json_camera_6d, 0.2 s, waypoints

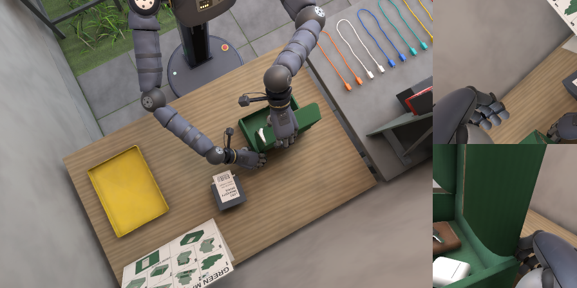R 170 32 1139, 40 -18 90, 87 36 -32, 52, tips 15 13 124, 21 81 125, 4 81 125, -13 80 122, -28 83 109. L 190 -32 880, 3 21 98, -34 -92 21, 54, tips 14 -13 124, 21 -81 125, 4 -81 125, -13 -82 122, -27 -84 109. Base. Camera 1174, 0 -15 -99
{"right": {"position": [0.170, 0.032, 1.139], "rotation": [0.268, -0.914, -0.303, 0.874, 0.363, -0.322], "gripper": 0.052, "thumb": [0.015, 0.013, 0.124], "index": [0.021, 0.081, 0.125], "middle": [0.004, 0.081, 0.125], "ring": [-0.013, 0.080, 0.122], "little": [-0.028, 0.083, 0.109]}, "left": {"position": [0.190, -0.032, 0.880], "rotation": [-0.940, 0.338, -0.045, -0.340, -0.918, 0.205], "gripper": 0.054, "thumb": [0.014, -0.013, 0.124], "index": [0.021, -0.081, 0.125], "middle": [0.004, -0.081, 0.125], "ring": [-0.013, -0.082, 0.122], "little": [-0.027, -0.084, 0.109]}, "base": [0.000, 0.000, 0.000]}

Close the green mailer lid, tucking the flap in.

{"right": {"position": [0.170, 0.033, 1.139], "rotation": [0.268, -0.914, -0.304, 0.874, 0.363, -0.322], "gripper": 0.052, "thumb": [0.015, 0.014, 0.124], "index": [0.021, 0.080, 0.125], "middle": [0.004, 0.080, 0.125], "ring": [-0.013, 0.081, 0.122], "little": [-0.028, 0.083, 0.109]}, "left": {"position": [0.188, -0.031, 0.904], "rotation": [-0.937, 0.347, -0.044, -0.348, -0.916, 0.201], "gripper": 0.054, "thumb": [0.015, -0.013, 0.124], "index": [0.021, -0.081, 0.125], "middle": [0.004, -0.080, 0.125], "ring": [-0.013, -0.082, 0.122], "little": [-0.027, -0.083, 0.109]}, "base": [0.000, 0.000, 0.000]}
